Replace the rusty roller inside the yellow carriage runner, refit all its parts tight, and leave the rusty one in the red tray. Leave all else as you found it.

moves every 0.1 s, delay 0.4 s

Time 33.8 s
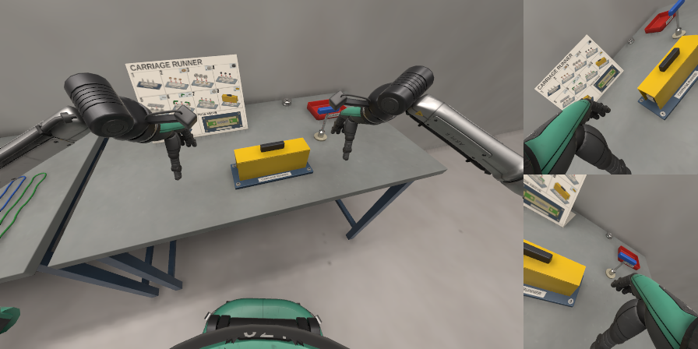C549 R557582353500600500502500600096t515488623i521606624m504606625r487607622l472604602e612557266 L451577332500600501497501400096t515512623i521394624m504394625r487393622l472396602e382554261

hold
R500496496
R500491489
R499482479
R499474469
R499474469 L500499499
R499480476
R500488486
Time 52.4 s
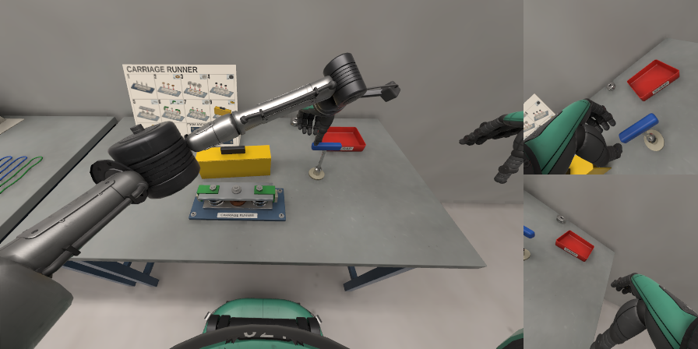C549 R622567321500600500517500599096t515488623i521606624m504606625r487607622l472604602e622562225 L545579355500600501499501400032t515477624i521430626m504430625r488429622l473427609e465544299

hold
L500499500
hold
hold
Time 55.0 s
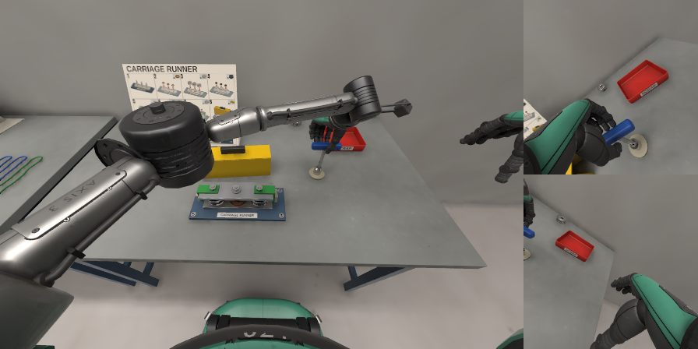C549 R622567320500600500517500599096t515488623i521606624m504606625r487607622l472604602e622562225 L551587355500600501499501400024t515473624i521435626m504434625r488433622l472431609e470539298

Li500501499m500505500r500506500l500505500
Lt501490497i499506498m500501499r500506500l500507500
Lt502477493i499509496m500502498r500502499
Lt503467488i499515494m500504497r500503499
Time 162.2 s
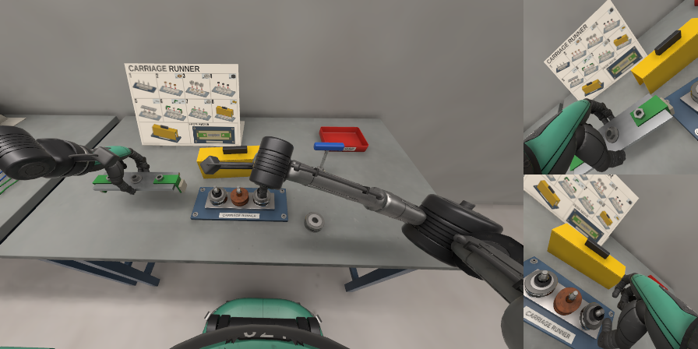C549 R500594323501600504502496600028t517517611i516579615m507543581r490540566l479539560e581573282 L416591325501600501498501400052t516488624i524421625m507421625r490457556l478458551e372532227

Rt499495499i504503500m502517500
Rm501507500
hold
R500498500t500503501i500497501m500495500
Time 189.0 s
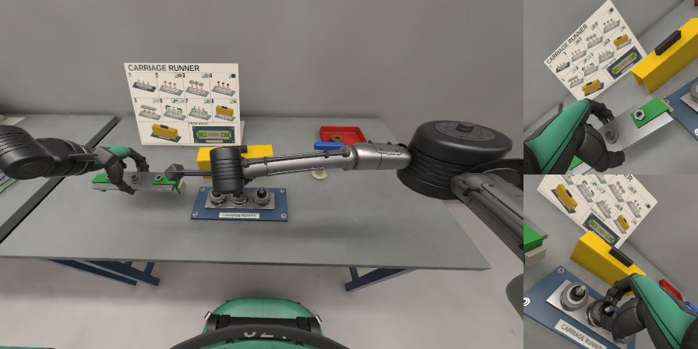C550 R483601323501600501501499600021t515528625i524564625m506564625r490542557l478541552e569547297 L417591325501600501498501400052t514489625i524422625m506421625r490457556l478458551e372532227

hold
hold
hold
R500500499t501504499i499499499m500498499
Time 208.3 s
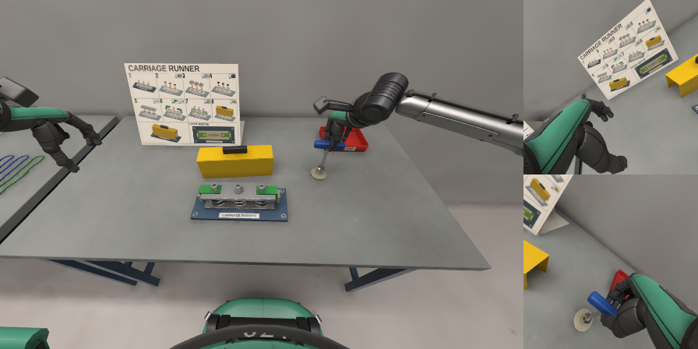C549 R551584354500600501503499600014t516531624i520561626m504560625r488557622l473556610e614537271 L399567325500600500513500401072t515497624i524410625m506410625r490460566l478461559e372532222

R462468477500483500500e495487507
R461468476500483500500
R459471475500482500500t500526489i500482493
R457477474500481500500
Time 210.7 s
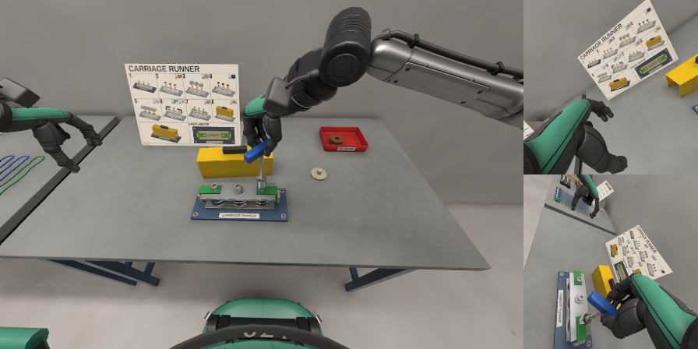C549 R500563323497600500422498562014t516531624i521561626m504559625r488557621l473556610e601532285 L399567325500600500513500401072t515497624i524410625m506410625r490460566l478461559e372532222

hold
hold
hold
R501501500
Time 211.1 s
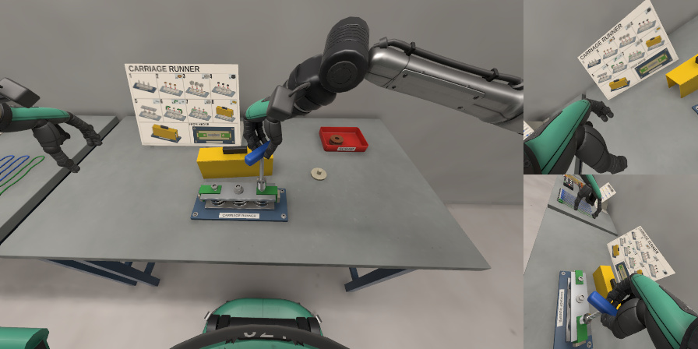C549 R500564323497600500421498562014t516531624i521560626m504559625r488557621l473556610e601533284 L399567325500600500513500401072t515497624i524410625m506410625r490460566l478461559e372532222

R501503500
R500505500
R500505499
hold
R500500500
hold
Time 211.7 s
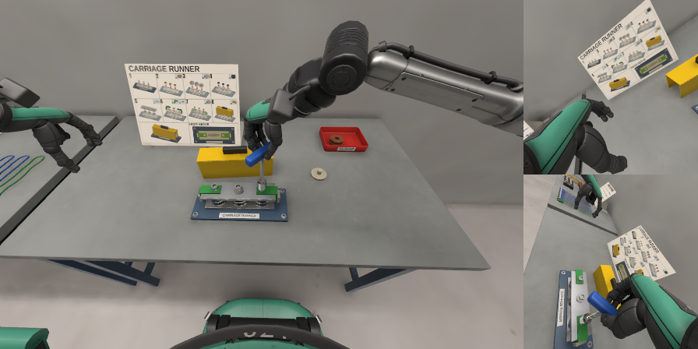C549 R500566323497600500421498562014t516531624i521560626m504559625r488557621l473556610e601533284 L399567325500600500513500401072t515497624i524410625m506410625r490460566l478461559e372532222

hold
R500500499500514500500
R500500499500527500500
R500500499500533500500t498526490l501499499
R499500499500533500500
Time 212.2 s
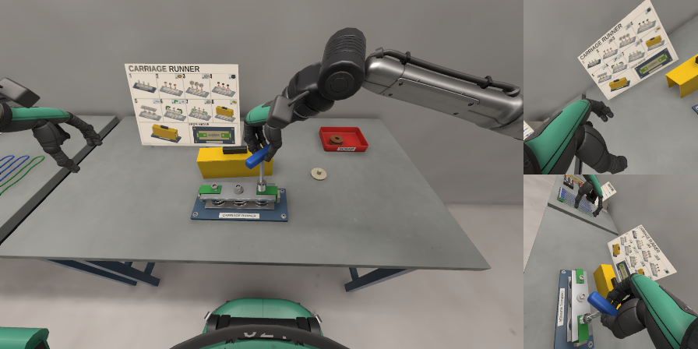C549 R500567323497600500421498562014t516531624i521560626m504559625r488557621l473556610e601534284 L399567325500600500513500401072t515497624i524410625m506410625r490460566l478461559e372532222

R499501499500533500500e480490513
R500501499500534499500
R500501499500534499500
R499501499500534500500
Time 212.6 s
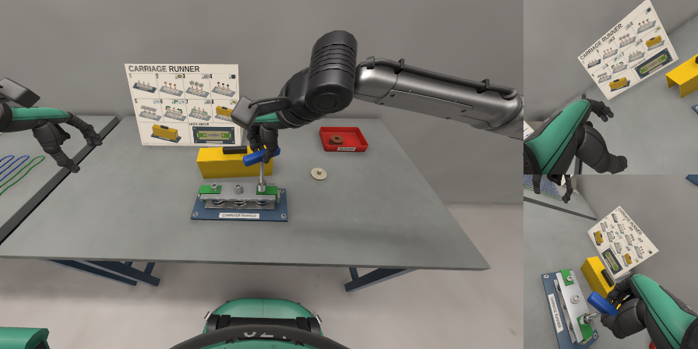C549 R500567323497600501455497589014t515530624i521560626m504559625r488557621l473556609e597532287 L399567325500600500513500401072t515497624i524410625m506410625r490460566l478461559e372532222

R499501498500533500500e469488513
R499501498499533500500e467475510
R499500499499533499500e466467507
R499500499500531499500t498521493i500487496m500496498r500497499l499500500e470466503
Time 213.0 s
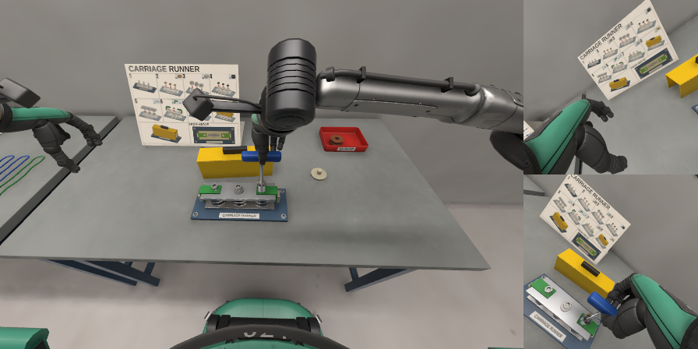C549 R500567323498600503503497600014t515530624i521560626m504559625r488557621l473556609e586529293 L399567325500600500513500401072t515497624i524410625m506410625r490460566l478461559e372532222

R499500499500520500500t499507498i500496499m500499499r500499500l499500500
R500499499500508500500t500499500i500501500m500501500r500501500l500501500
R501500500i499502500m500502500r500501500l500501500
Rt500499500i500503500r500502500l500502500
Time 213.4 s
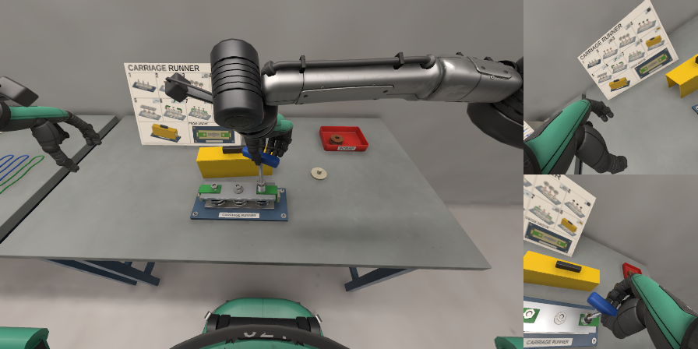C550 R500567323499600504544497590014t515530624i521560626m504559625r488557621l473556609e576520296 L399566325500600500513500401072t515497624i524410625m506410625r490460566l478461559e372532222

Rt500499500i500503500m500503500r500503500l500503500
Rt500495499i500506499m500506500r500507500l500508500
Rt500496500m500507500r500509500l500509500
Rt500498500i500504500l500509500
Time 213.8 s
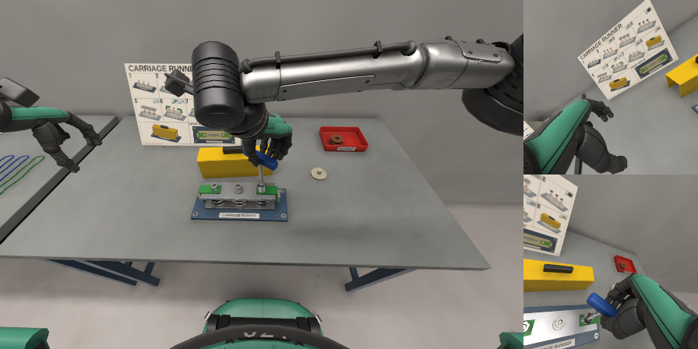C549 R500568323500600504555496584019t515528624i521562626m504561625r487559622l473557609e571515297 L399567325500600500513500401072t515497624i524410625m506410625r490460566l478461559e372532222

Rl500507500
R498500501499501500500t500501500e497497500
R489500510498506500500t500501500e483487500
R481499518497511500500t500504500i500496500m500498500r500497500l500497500e469483501
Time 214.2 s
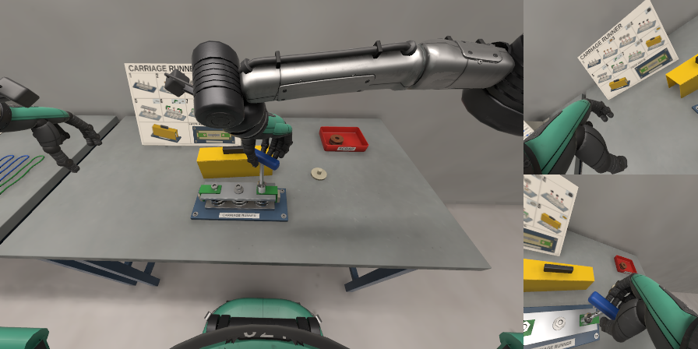C549 R500568323500600504554496584029t515524624i521568625m504568625r487568622l473566609e571516297 L399567325500600500513500401072t515497624i524410625m506410625r490460566l478461559e372532222

R484499514498509500500t500505500i500494500m500495500r500494500l500495500e475489501
Ri500494500e489497500
Rt500504500i500494500m500495500r500494500l500496500
Rt500504500i500494500m500495500r500494500l500496500
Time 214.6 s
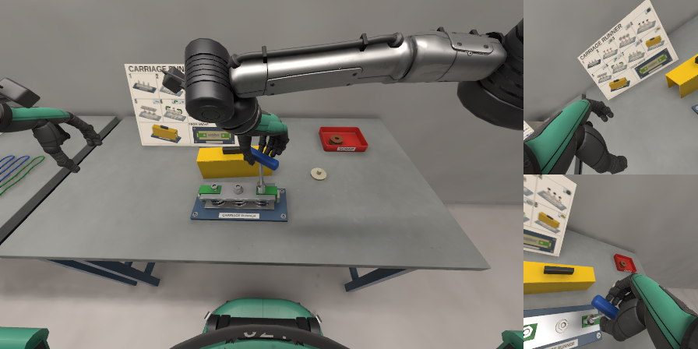C549 R495568327500600502561499579028t515525624i521568626m504568625r487568622l473570609e564512297 L399567326500600500513500401072t515497624i524410625m506410625r490460566l478461559e372532222

Rt500499500m500495500r500497500l500496500
Ri500499499m500495500r500500499l500496500
Rt500508498i500495498m500500499r501497499l500494500
Rt502521495i500491497m500499499
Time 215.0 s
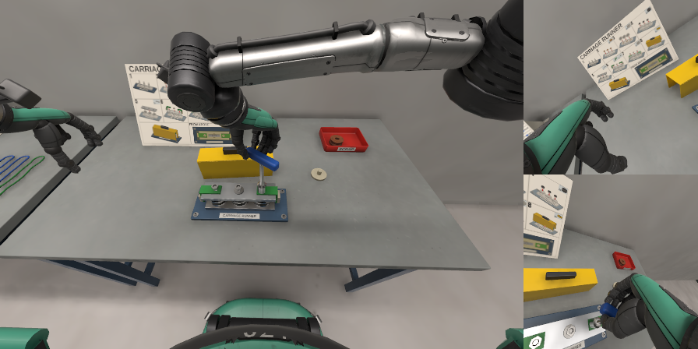C549 R494568328500600501564499577018t515529625i521561626m504562625r487562622l473564609e562511297 L399567325500600500513500401072t515497624i524410625m506410625r490460566l478461559e372532222

Rt503530489i499486495m501496497r501497499
Rt503530488i499484494m501493497r500496498
R500498500500501500500i499482494m501492497r500495498l500498500
R500496500500502500500t502528489i499482493e498491497
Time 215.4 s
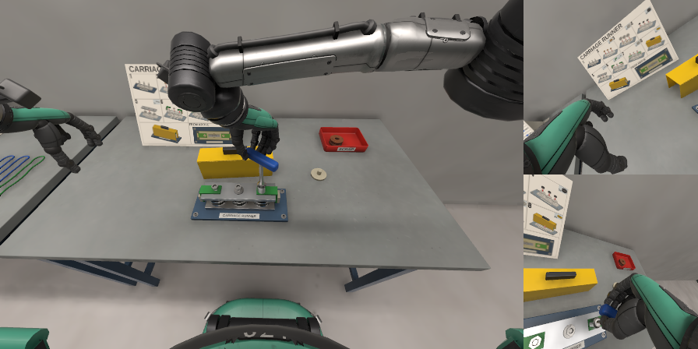C549 R494568328500600501564499577016t515529624i521559626m504561625r488560622l473558609e562511297 L399567325500600500513500401072t515497624i524410625m506410625r490460566l478461559e372532222

R501494502500503500500e497487496
R503494503500504500500e498491497
R505494504500507500500e498491497
R506499505500509500500t501522492i499487495m500495497r500497499e496494498
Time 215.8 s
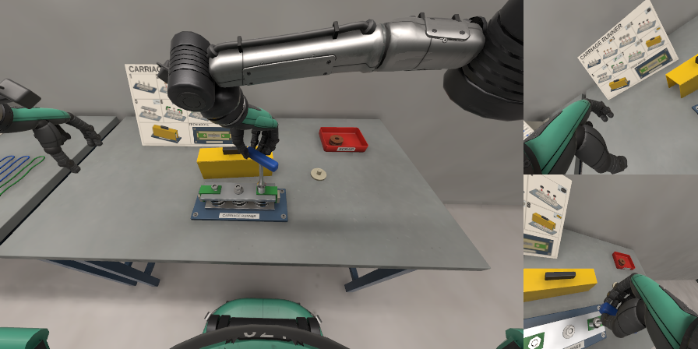C549 R494568328500600501564499576014t516531624i522560626m504561625r487561622l473556609e562511297 L399567325500600500513500401072t515497624i524410625m506410625r490460566l478461559e372532222

R506499505500510500500t500508498i499495499m500498499r500499500e495494498
R506499504500511500500t500499500i500501500m500501500r500501500l500501500e494494498
R506499503500514500500t500498500i500501500m500501500r500502500l500502500e492496499
R505499501500516500500t499500500i500499500r500501500l500501500e492495498
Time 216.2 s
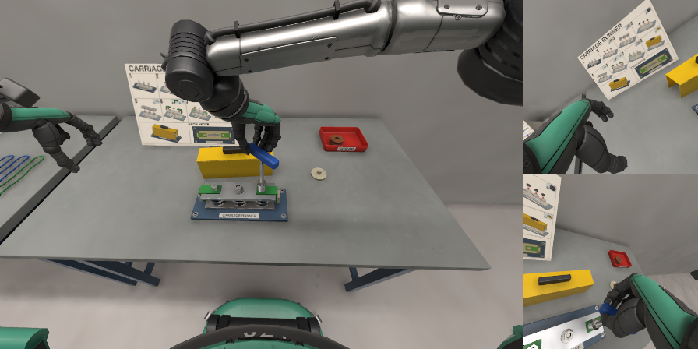C549 R496566330500600501572499570014t516531624i522560626m504560625r487560622l473556609e560506295 L399567325500600500513500401072t515497624i524410625m506410625r490460566l478461559e372532222

R506500501500516500500t500501500i500500499m500501500r500501500l500501500e489492497
R508500502500516500500t500498500i500503500m500503500r500503500l500504500e493491496
R510500502499516500500t500493499i500511499m500509500r500509500l500513500e494493497
R511500501499516500500t500498499i500505500m500503500r500503500l500508500e496494497
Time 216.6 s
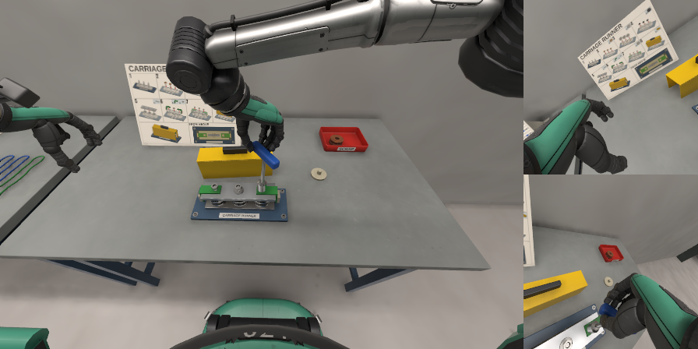C549 R498566331500600501584499554019t516528625i522561626m504562625r487562622l473557609e558503294 L399567325500600500513500401072t515497624i524410625m506410625r490460566l478461559e372532222

R513500500500515500500t499495499i500506499m500506500r500506500l500509500e500496498
R516499500500512500500i499502500l499506500e503495498
R518499499500509500500t499491500i499508500m500509500r500509500l499511500e509494497
R518500498500506500500t499491500i499507500r500508500l500510500
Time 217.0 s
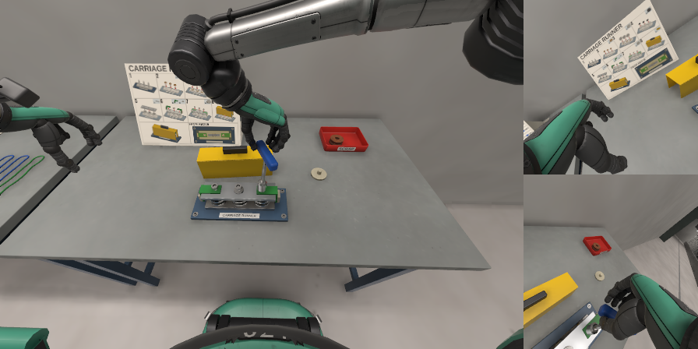C549 R502566332500600501594500535028t516524624i522567626m504567625r487567622l473564609e556501293 L399567325500600500513500401072t515497624i524410625m506410625r490460566l478461559e372532222

R511500497t500492500i500506500l500507500
R504500499
hold
Rt500501500
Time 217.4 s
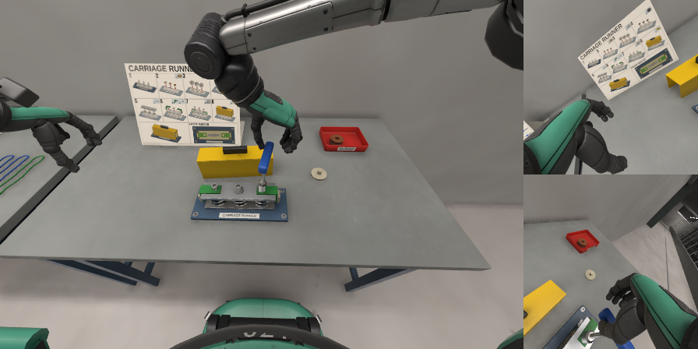C549 R509566332500600501598500518044t515515624i521574626m504575625r487575622l472577609e559498292 L399567325500600500513500401072t515497624i524410625m506410625r490460566l478461559e372532222

R501499499t500501500i500503500m500504500r500503500l500504500
R510499494500498500500
R517500489500495500500i500504500m500504500r500504500l500504500
R515500482500491500500t499497501i500505500m500505500r501505500l500504500e519487490
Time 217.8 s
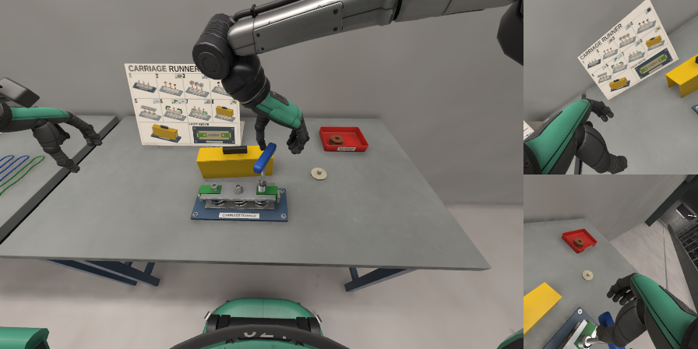C549 R510566331500600501598500518050t515511624i521577626m504576625r487578622l473579609e560498292 L399567325500600500513500401072t515497624i524410625m506410625r490460566l478461559e372532222

R507499477500487500500t499498501i500503500m500503500r501503500l500502500e512480486
R495499478500485500500t498493500i500506500m500506500r500506500l500505500e503485490
R483500483500485499500t498496500i500503500m500502500r500502500l500502500e494492496
R475500494500485499500t498490499i500507500m500507500r500507500l500503499
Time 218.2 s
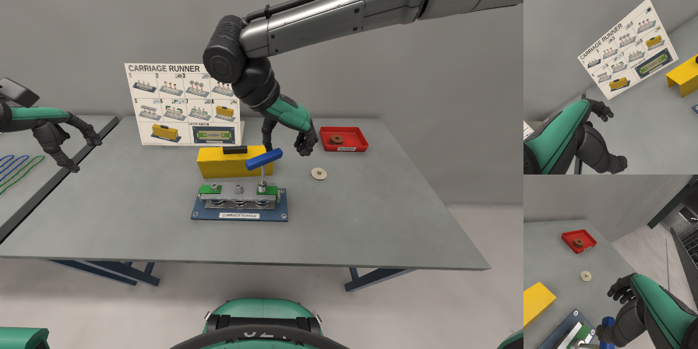C549 R515566327500600501597500525055t516511624i521581626m504581625r487582622l473584609e566495289 L399567325500600500513500401072t515497624i524410625m506410625r490460566l478461559e372532222

R471499507500485500500t499493499i500503500m500503500r500503500l500502499
R474500520500485500500t500489499i500507500m500507500r500507500l500507498
R481500529500485500500t501491499
R492500534500485501500
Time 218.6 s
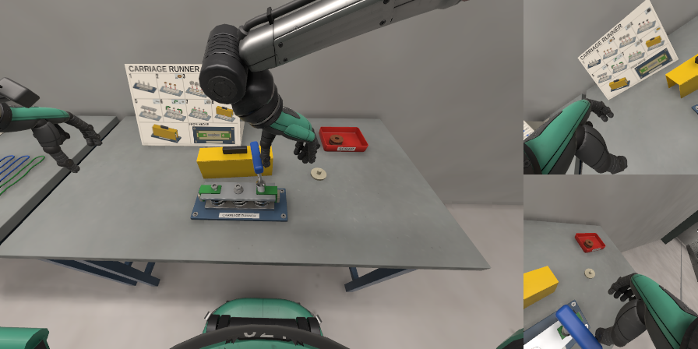C549 R510566321501600501589499546065t514506625i521586626m504586625r488587622l473588609e564491287 L399567325500600500513500401072t515497624i524410625m506410625r490460566l478461559e372532222

R502500534501485501500t502497500
R513500528501485500500e518500498
R520500521501486500500t502502501
R515499511501491500500t501504501
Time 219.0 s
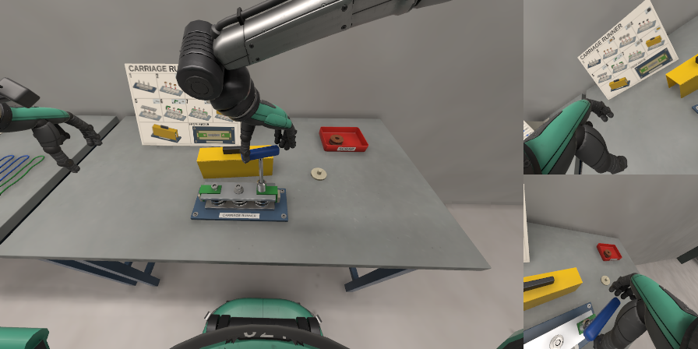C549 R501566331501600500576499565083t514494623i521593626m504593625r488593622l473595607e560494289 L399567325500600500513500401072t515497624i524410625m506410625r490460566l478461559e372532222

Rt500505501
Rt500505501
Rt500505501
R502500499500499500500t499505500
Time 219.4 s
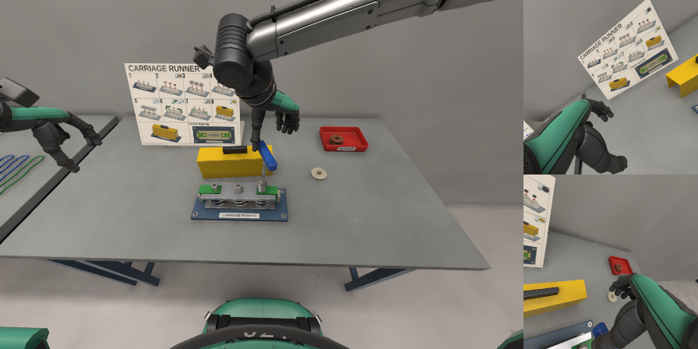C549 R507566340501600501563499578084t516494624i521593626m504593625r488594622l473595607e567494289 L399567325500600500513500401072t515497624i524410625m506410625r490460566l478461559e372532222

R511500496500494501500t499504500
R518500492500488501500t499503500
R515500483500485500500
R506500476500485500500t498501500
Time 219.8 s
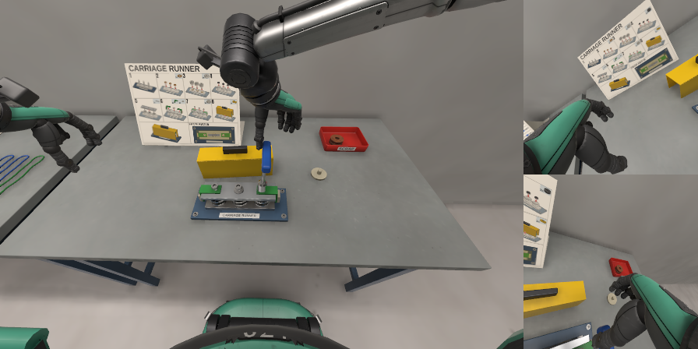C549 R507566340501600501562499579079t516499625i521593626m504593625r488594622l473595607e568494288 L399567325500600500513500401072t515497624i524410625m506410625r490460566l478461559e372532222

R492499474500485500500e510494492
R481500477500485499500
R471500485500485499500t499498500 L499500500
R465500495500485500500
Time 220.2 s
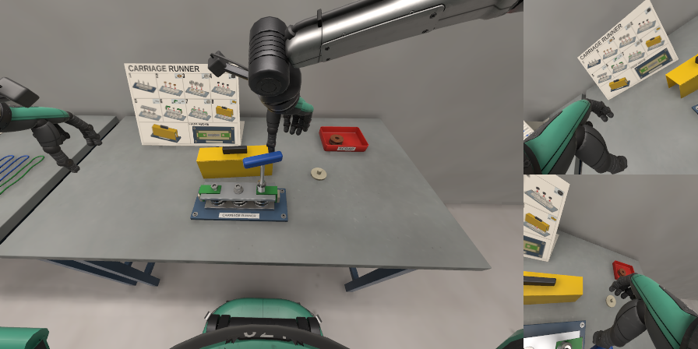C549 R512566334500600501545499589076t516502625i521593626m504593625r488594622l473595607e579493284 L399567325500600500513500401072t515497624i524410625m506410625r490460566l478461559e372532222

R466500508500485500500t500497499
R471501518500485500500e485505508
R481500526500485501500t501498499
R493500530500485501500t502499500
